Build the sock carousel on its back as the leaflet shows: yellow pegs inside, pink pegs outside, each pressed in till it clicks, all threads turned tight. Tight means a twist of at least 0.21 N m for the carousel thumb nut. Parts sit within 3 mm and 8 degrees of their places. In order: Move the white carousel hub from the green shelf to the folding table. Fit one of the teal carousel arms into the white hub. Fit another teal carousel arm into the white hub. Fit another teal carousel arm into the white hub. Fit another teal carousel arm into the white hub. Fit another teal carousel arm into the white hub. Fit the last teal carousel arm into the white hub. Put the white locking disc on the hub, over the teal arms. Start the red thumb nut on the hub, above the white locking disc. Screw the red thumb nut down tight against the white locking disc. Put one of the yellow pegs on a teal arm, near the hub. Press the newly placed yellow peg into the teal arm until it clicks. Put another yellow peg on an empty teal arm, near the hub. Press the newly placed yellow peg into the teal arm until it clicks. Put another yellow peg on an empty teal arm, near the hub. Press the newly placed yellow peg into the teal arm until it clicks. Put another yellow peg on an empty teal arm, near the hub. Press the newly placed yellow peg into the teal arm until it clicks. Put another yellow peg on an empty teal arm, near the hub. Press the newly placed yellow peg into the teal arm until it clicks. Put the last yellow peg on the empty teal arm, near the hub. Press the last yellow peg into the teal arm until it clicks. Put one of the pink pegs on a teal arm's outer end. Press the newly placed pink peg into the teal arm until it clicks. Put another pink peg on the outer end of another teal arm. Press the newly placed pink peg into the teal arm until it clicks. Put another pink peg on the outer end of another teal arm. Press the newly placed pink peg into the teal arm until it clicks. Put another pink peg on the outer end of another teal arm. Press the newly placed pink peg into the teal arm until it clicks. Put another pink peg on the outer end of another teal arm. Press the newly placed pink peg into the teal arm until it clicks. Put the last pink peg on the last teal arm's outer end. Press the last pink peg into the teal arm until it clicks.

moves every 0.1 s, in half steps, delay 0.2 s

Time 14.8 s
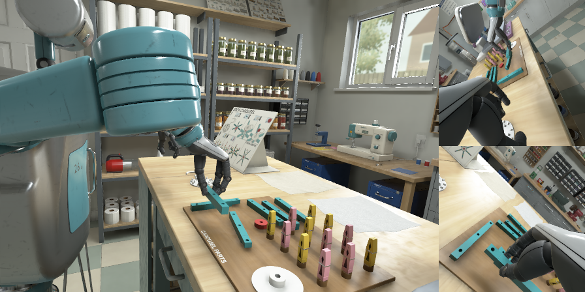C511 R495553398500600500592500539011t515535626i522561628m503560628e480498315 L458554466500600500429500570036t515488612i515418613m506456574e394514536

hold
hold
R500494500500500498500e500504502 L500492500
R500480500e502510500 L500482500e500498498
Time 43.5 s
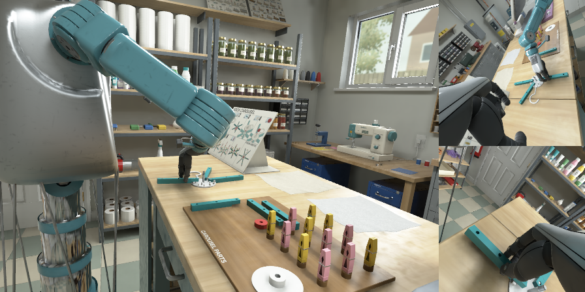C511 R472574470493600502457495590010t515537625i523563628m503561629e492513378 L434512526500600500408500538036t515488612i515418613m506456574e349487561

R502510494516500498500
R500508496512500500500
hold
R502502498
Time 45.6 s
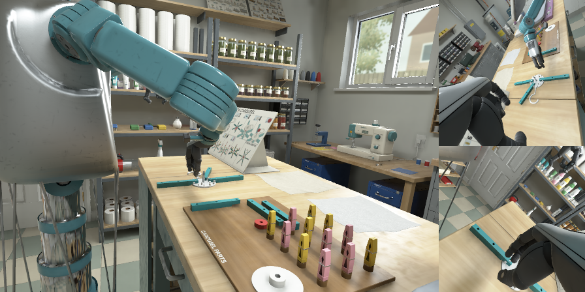C511 R485563452496600509458490590024t515527625i521567625m504567626e491500357 L434512526500600500408500538036t515488612i515418613m506456574e349486560

R565516412490502498500
R565516414492502498500
R559514418492502496500
R538508450
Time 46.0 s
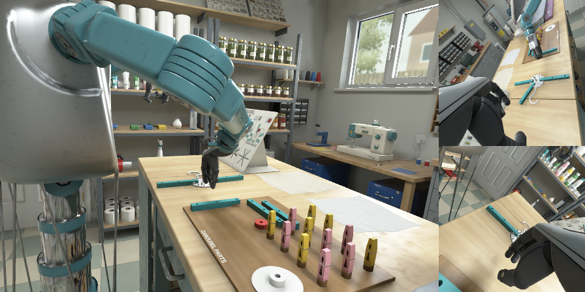C511 R499567433499600503460497592024t515527625i521566626m504567626e488493348 L434512526500600500408500538036t515488612i515418613m506456574e349486560

R512502482
hold
R500500502498502500500
hold
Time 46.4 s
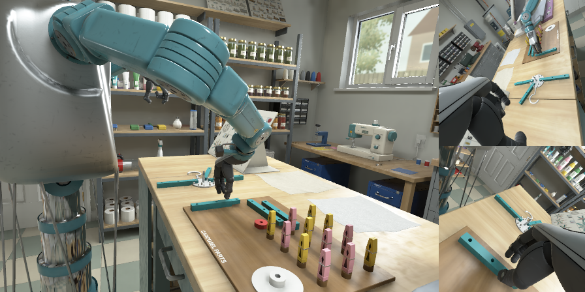C511 R505568423500600501460499592024t515527625i521566626m504567626e487491346 L434512526500600500408500538036t515488612i515418613m506456574e349486560

R500500500500500500500
R498500500
hold
R500508500
R500516500
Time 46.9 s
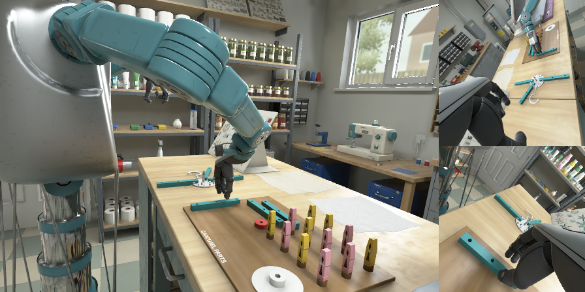C511 R505568424500600500461500592024t515527625i521566626m504567626e487491346 L434512526500600500408500538036t515488612i515418613m506456574e349486560

R500526500
R500532498
R500524498
R500508500
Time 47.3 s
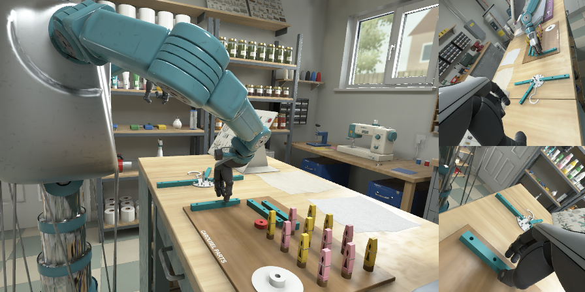C511 R505572424500600500461500592024t515527625i521566626m504567626e487494347 L434512526500600500408500538036t515488612i515418613m506456574e349486560

hold
hold
Rt501509500i500494500m500493500
Rt501511500i501494500m499493501
Ri501494500m500493500
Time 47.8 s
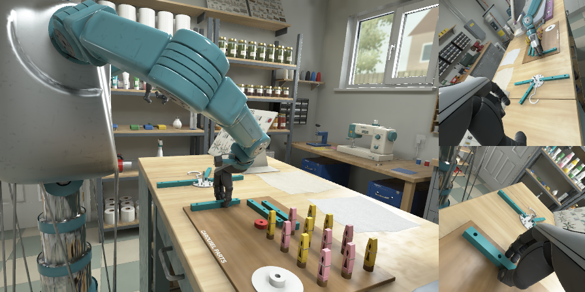C511 R505574423500600500461500592023t515528625i521566626m504567626e487494347 L434512526500600500408500538036t515488612i515418613m506456574e349486560

Rt500508499i500494500m500492499
Rt500513497m500491498
Rt501518495i499494500m500491498
Rt500521494
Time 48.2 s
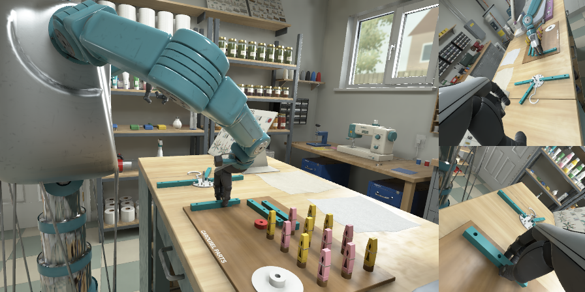C511 R505574424500600500461500592012t516534626i522561627m504560627e487494347 L434512526500600500408500538036t515488612i515418613m506456574e349486560

Ri499492498
Rt499520494i500490498
Rt498519494
hold
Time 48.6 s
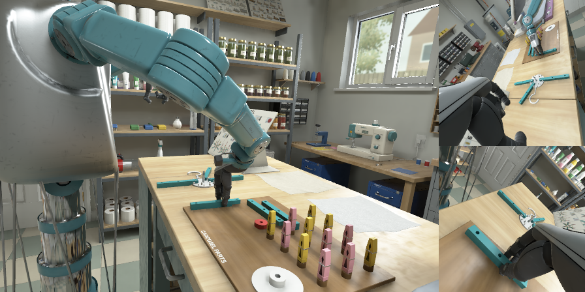C511 R505574423500600500461500592010t516536626i521562628m503561628e487494347 L434512526500600500408500538036t515488612i515418613m506456574e349486560

R500504500
R500502500
R500494500
R500484500
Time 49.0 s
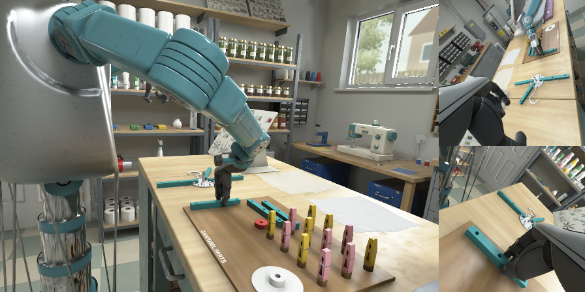C511 R505574424500600500461500592010t515536626i522562628m503561628e487494347 L434512526500600500408500538036t515488612i515418613m506456574e349486560

R500468500
R498458504500496500500
R488454522498480500500
R476456546496462502500e526508538
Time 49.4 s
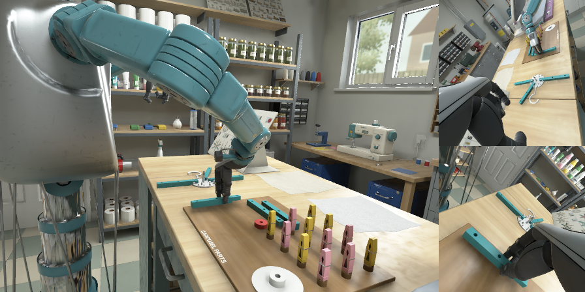C511 R505569424500600500461500592011t515536626i522562628m503561629e487491346 L434512526500600500408500538036t515488612i515418613m506456574e349486560

R468470562494448502500e534526562
R465486568494442502500
R463492570494440502500
R463494568494440500500
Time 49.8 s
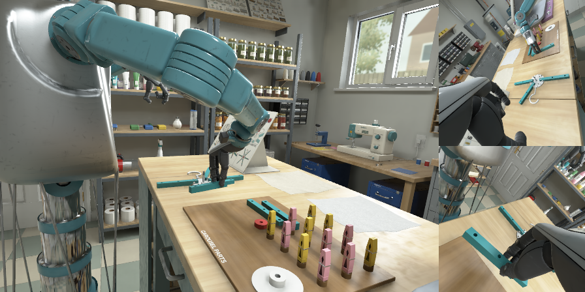C511 R500561434500600497435502576010t515536626i522561628m503561629e493496358 L434512526500600500408500538036t515488612i515418613m506456574e349486561

R461494570496440498500
R461498570496442498500
R462506566494444498500
R466516560494448498500
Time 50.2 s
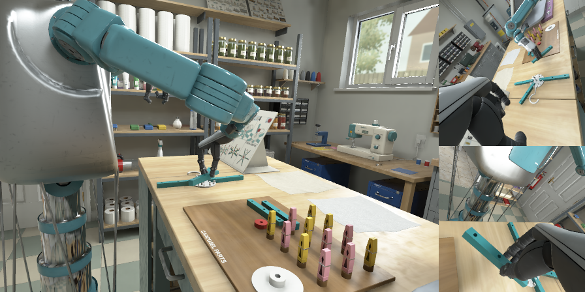C511 R491560449502600494408504540010t515536626i522561628m503561629e498503381 L434512526500600500408500538036t515488612i515418613m506456574e349486561

R478528538498468498500
R492536512e496508526
R500540498500498500500
R502538500
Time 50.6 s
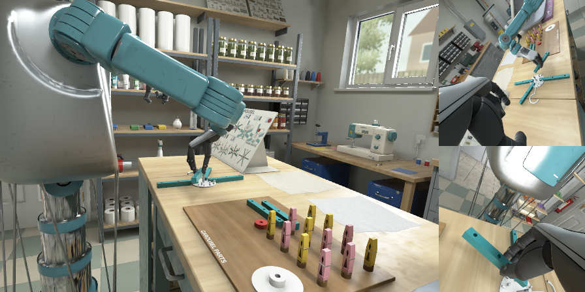C511 R486564459505600492401506510010t515536626i522561628m503561629e497506395 L434512526500600500408500538036t515488612i515418613m506456574e349486561

R500524500
R500508500
hold
hold
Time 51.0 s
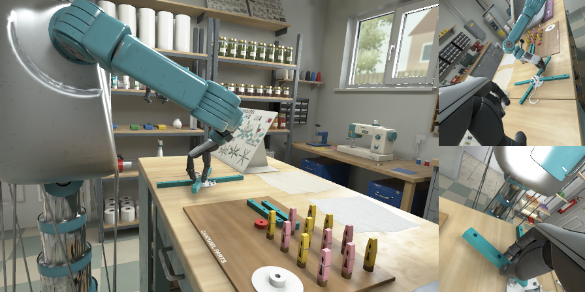C511 R486571459505600492401506510010t515536626i522561628m503561629e496508396 L434512526500600500408500538036t515488612i515418613m506456574e349486561

R502504500500504504500
R502510502500508506500
R502512502500506504500
R500512500
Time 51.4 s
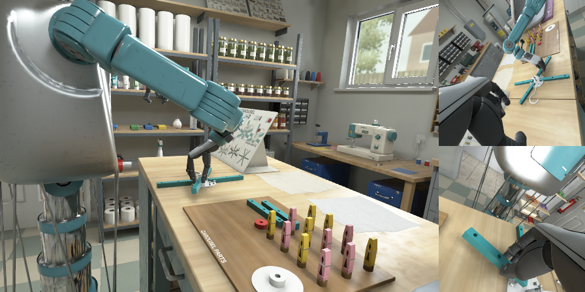C511 R486571459503600492401504512010t515536626i522561628m503561629e496508396 L434512526500600500408500538036t515488612i515418613m506456574e349486561

R498510500502500502500
R498506498504500504500
R502506498508500510500
R504510496510500514500
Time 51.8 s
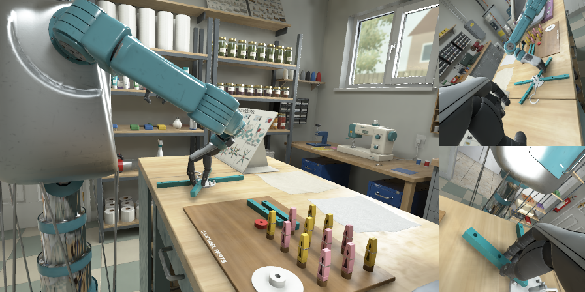C511 R486574459501600493401502513010t515536626i522561628m503561629e495509396 L434512526500600500408500538036t515488612i515418613m506456574e349486561

R506510498510500512500
R504508498506500510500
hold
hold
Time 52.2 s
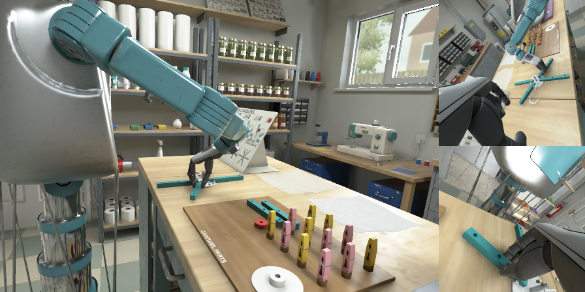C511 R486576458493600500401493513010t515536626i522561628m503561629e494511395 L434512526500600500408500538036t515488612i515418613m506456574e349486561

R500502500t498503498i499493498m501493497
Rt499501499i500498499m500498499
R500502500500498500500t500501500i500501500m500501500
Rt501501500i500503500m500502500
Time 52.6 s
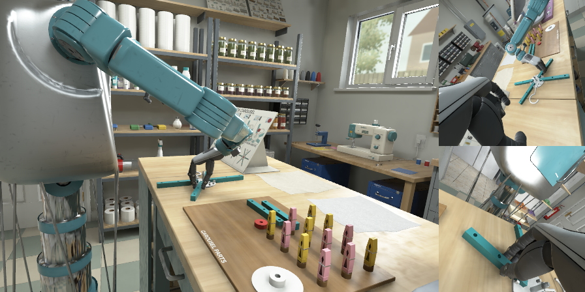C511 R486576458491600500401491513012t514534626i522560628m504561628e494511395 L434512526500600500408500538036t515488612i515418613m506456574e349486561

R500500500500500500500t501500500i500503500m500503500
R500494500500502500500t500499500i500503500m500503500
R502460498500504500500t500496499i500505499m500504499
R508428496502510500500t500493499i499506499m500506498
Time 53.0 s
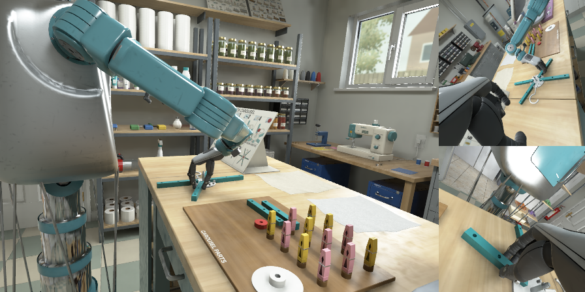C511 R486576458491600500401491513015t515533626i522563628m503564628e494511395 L434512526500600500408500538036t515488612i515418613m506456574e349486561

R524432482500532498500i499503499m501503498
R538456470500556498500t501497499i499500499m501500498
R546482462500568500500e499476408
R548498462500568500500i500498499m500498499
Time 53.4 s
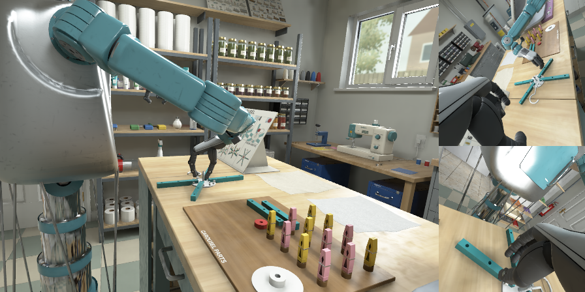C511 R489564457492600501403492524026t514528625i521568627m504568627e496507388 L434512526500600500408500538036t515488612i515418613m506456574e349486561

R548504464498568498500
R548506464498568498500
R548506462500568498500
R548508462500568498500
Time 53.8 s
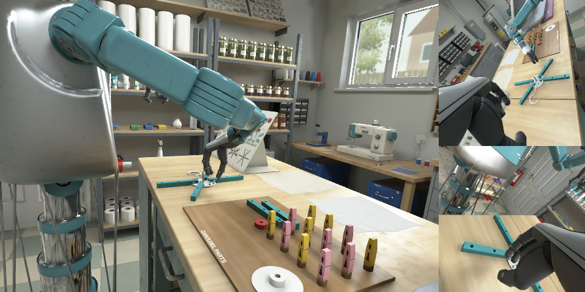C511 R500563448495600504432494573024t515527624i521566626m504566625e494502365 L434512526500600500408500538036t515488612i515418613m506456574e349486561

R548506464498568498500
R546506464498568500500
R546506464498570500500
R548508464498570500500
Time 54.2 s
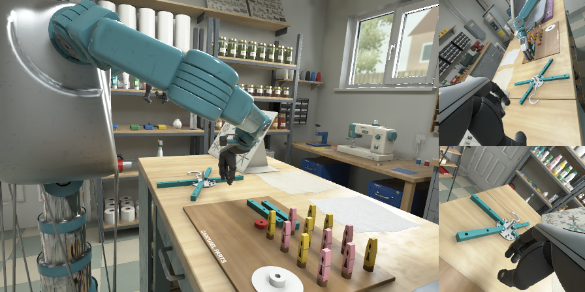C511 R511564440499600504477496597024t515527624i521566626m504566625e490496353 L434512526500600500408500538036t515488612i515418613m506456574e349486561

R548506466498568500500
R546506464498568500500
R548506464498570500500
R548506464498570500500
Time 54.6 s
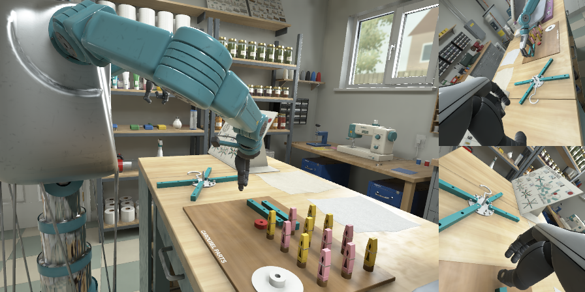C511 R521565432500600503528497596024t515527624i521566626m504566625e487492346 L434512526500600500408500538036t515488612i515418613m506456574e349486561

R548506464498570500500
R550508466498570502500
R550508466498570502500
R546506466498566502500e506512512
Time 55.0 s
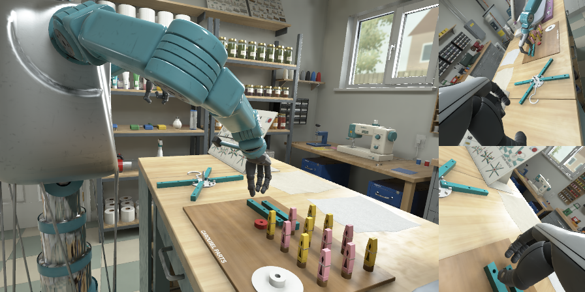C511 R531567424501600501571499570024t515527624i521566626m504566625e486493345 L434512526500600500408500538036t515488612i515418613m506456574e349486561

R528504478498542500500
hold
R502500500
R500500500
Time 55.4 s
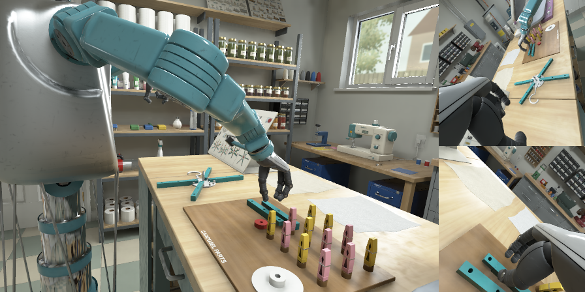C511 R539568419500600500592500539024t515527624i521566626m504566625e487495347 L434512526500600500408500538036t515488612i515418613m506456574e349487561

hold
R500502500
R500506500
R500516500
R500524500
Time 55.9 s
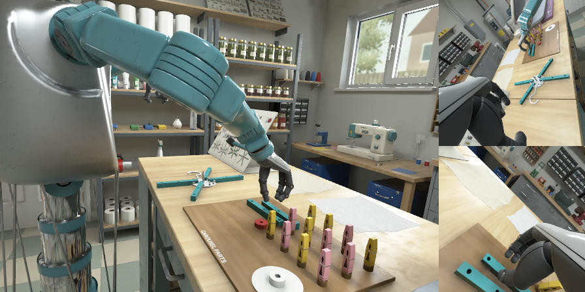C511 R539568419500600500592500539024t515527624i521566626m504566625e487495347 L434512526500600500408500538036t515488612i515418613m506456574e349487561

R500522500
R500516500
R502510500
R504506502
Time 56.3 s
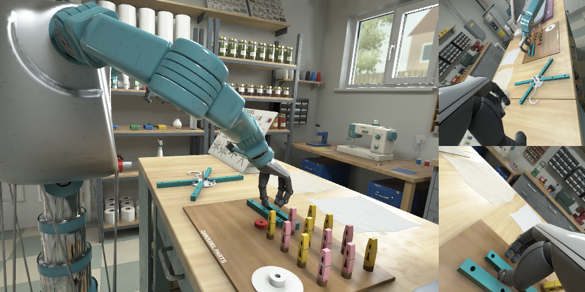C511 R539573419500600500592500539024t515527624i521566626m504566625e486497348 L434512526500600500408500538036t515488612i515418613m506456574e349487561

R506504502
R506504504
R504502502
hold
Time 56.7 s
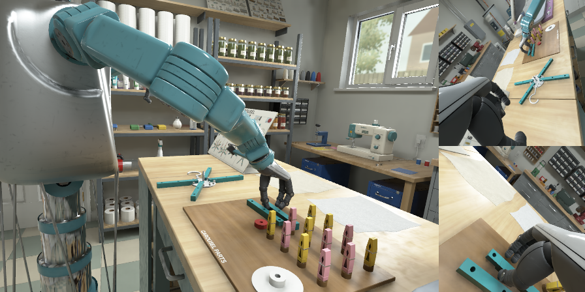C511 R540574419500600500592500539024t515527624i521566626m504566625e487498349 L434512526500600500408500538036t515488612i515418613m506456574e349487561

hold
R500500500
Rt500508500i500494500m500493500
Rt500510500m500493501
Rt501510500i500494500m500493501
Rt501509500i500494500m500493500
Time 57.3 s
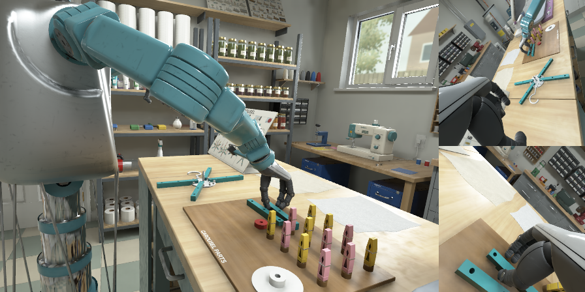C511 R541574419500600500592500539018t515531625i521563626m504563626e487498349 L434512526500600500408500538036t515488612i515418613m506456574e349487561

Rt501514498m500492499
Rt501518496i501494500m500491498
Rt501520494i501493499m500491497
Rt500518495i500492499
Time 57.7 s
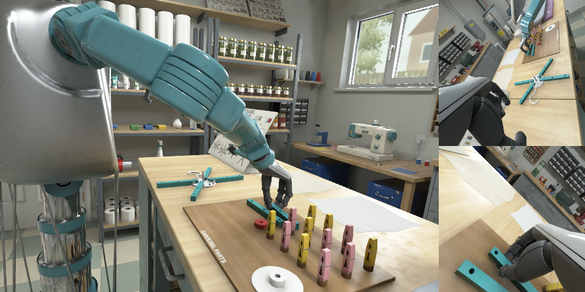C511 R541574419500600500592500539011t515534626i522561627m504559628e487498349 L434512526500600500408500538036t515488612i515418613m506456574e349487561

Rt498515495i499491498
Rt497513496
hold
hold
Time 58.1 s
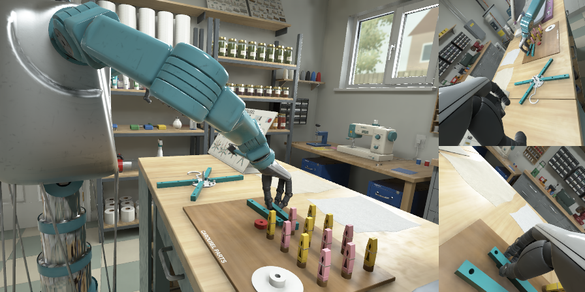C511 R541573419500600500592500539011t515534626i523561628m503559628e487498349 L434512526500600500408500538036t515488612i515418613m506456574e349487561

R500494500
R500482500
R500456500
R500436500
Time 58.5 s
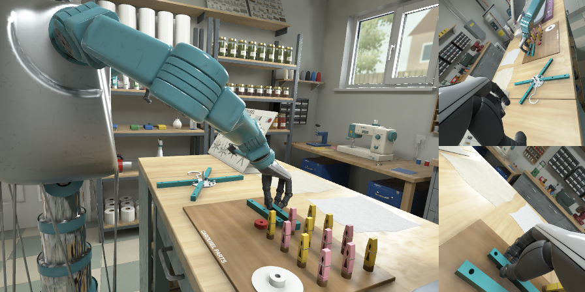C511 R541573419500600500592500539011t514534626i522560628m503559628e487497349 L434512526500600500408500538036t515488612i515418613m506456574e349487561

R500426500
R496428504500498500500
R474444532498490502500
R448466564496480502500
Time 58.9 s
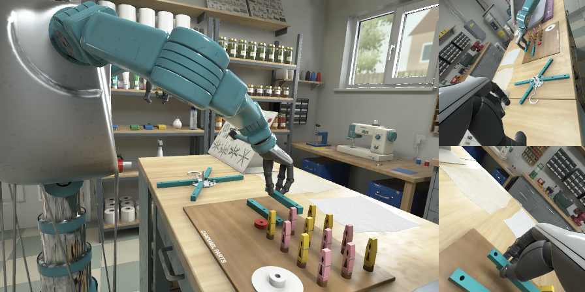C511 R540559419500600500592500539011t513534626i522560628m503559628e487491346 L434512526500600500408500538036t515488612i515418613m506456574e349487561

R431490587496474502500
R423508595496470502500
R419516599494468502500e520546562
R419516599494468500500e519546570
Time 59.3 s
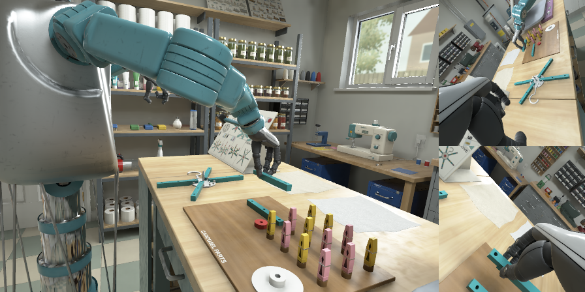C511 R529553434499600497585502552011t513534626i522560628m503559628e490497353 L434512526500600500408500538036t515488612i515418613m506456574e349487561

R419514599496470500500e515546576
R421516597496470500500
R427526591494472500500
R437536578496476500500
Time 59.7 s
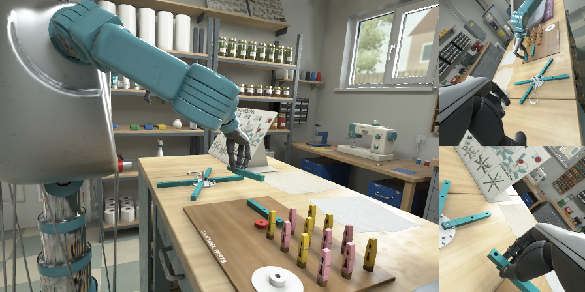C511 R511557455500600493571505571011t513534626i522560628m503559628e493507369 L434512526500600500408500538036t515488612i515418613m506456574e349486561

R460540546498484500500
R486540514
R498542500
R500538498
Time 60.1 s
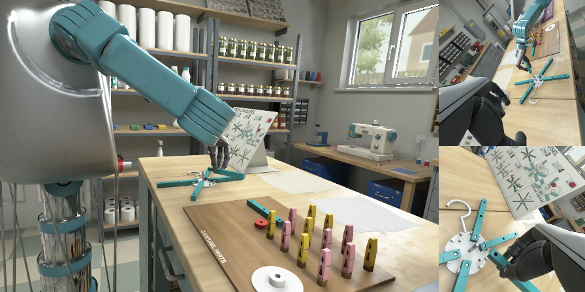C511 R500564468502599490559507580011t513534626i522560628m503559628e492514380 L434512526500600500408500538036t515488612i515418613m506456574e349486561

R500524498
hold
hold
hold
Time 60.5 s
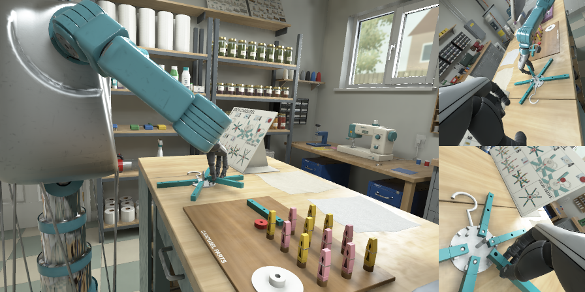C511 R500571468502600490559507580011t513534626i522560628m503559628e490516379 L434512526500600500408500538036t515488612i515418613m506456574e349486561

R500506504498502500500
R498512506496504500500
R498512504
R500512500
R502510500502500500500
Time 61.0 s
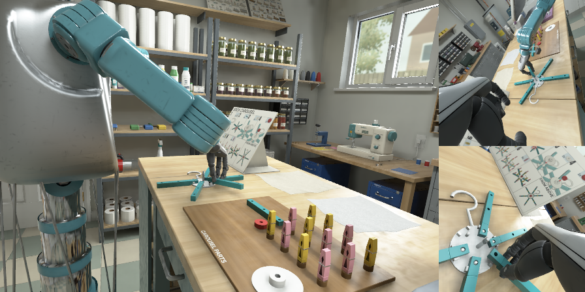C511 R500572468501599489560508579011t513534626i522560628m503559628e490517381 L434512526500600500408500538036t515488612i515418613m506456574e349486561

R502506500506500500500
R502506498512500498500
R500508494516500498500
R498508494516500498500
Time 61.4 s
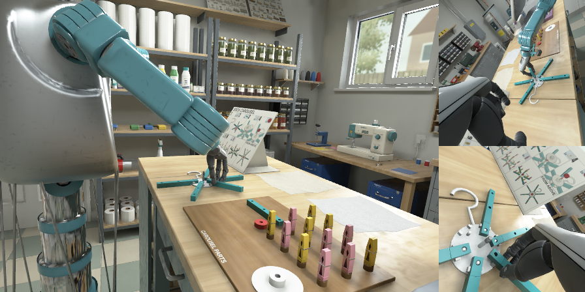C511 R500574468501600492561506579011t513533626i522560628m503559628e489518379 L434512526500600500408500538036t515488612i515418613m506456574e349486561

R498506496512500498500
R498504498506500498500
hold
hold
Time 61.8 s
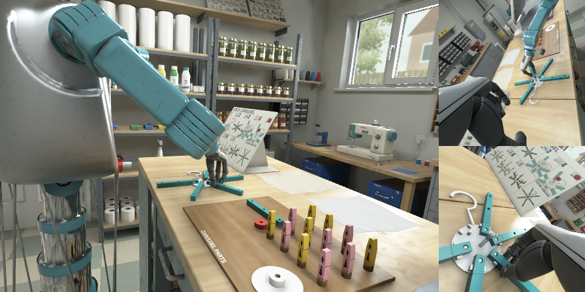C511 R500575468503600502561497579011t513533626i522560628m503559628e487518374 L434512526500600500408500538036t515488612i515418613m506456574e349486560

R500502500500498500500t499505498i499495498m501493497
Rt500502499i500498499m500498499
Rt501500500i500501500m500501500
Rt500501500i500502500m500502500
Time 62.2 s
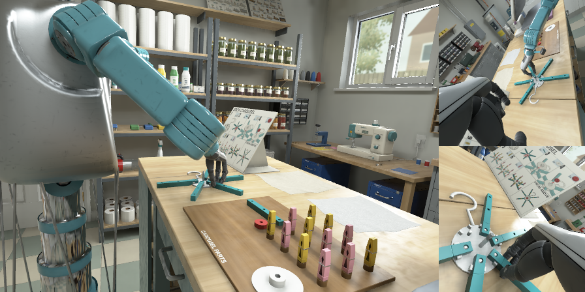C511 R500576468503600502560496580012t513532626i522559627m504559628e487518374 L434512526500600500408500538036t515488612i515418613m506456574e349486561

Rt500499500i500503500m500502500
R500496500t500498500i500503500m500503500e506492500
R500464500t500496499i500505499m500505499
R502430498500502500500t501494499i499507499m500507498
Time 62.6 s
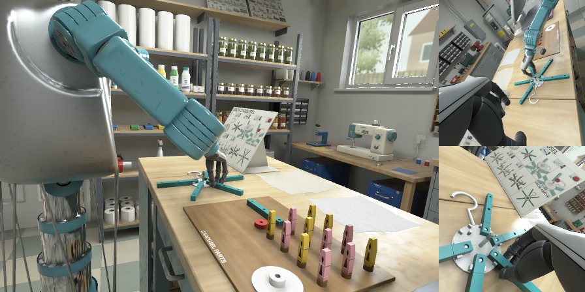C511 R500576468503600502560496580016t513531626i522562627m503562628e488518374 L434512526500600500408500538036t515488612i515418613m506456574e349486561

R510416484500504500500t501496499i499504499m501504498
R520424466500508500500t501499499
R536448438500514502500t501501499i500499499m500499499
R549474414498520502500
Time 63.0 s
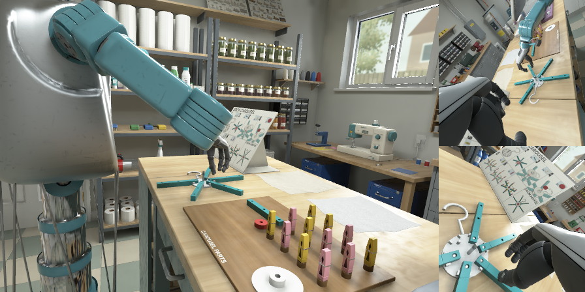C511 R502560464504600502563496578026t514526625i521567626m504567626e491511370 L434512526500600500408500538036t515488612i515418613m506456574e349486560

R557488402498522502500m500499500
R557494400498522502500
R557496400500522502500
R559496400500524502500
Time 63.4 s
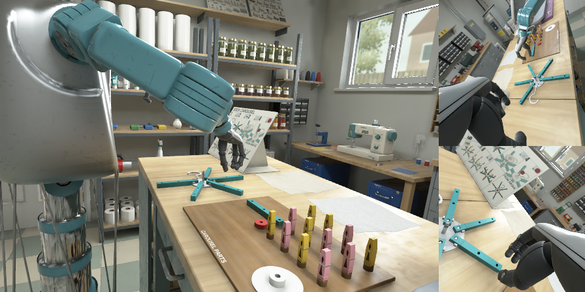C511 R513556444502600501574498567024t515527624i522566625m504566626e489500354 L434512526500600500408500538036t515488612i515418613m506456574e349486560

R559496398498524502500
R557496400498522502500
R555500404500522502500i500499500
R551508412500520502500
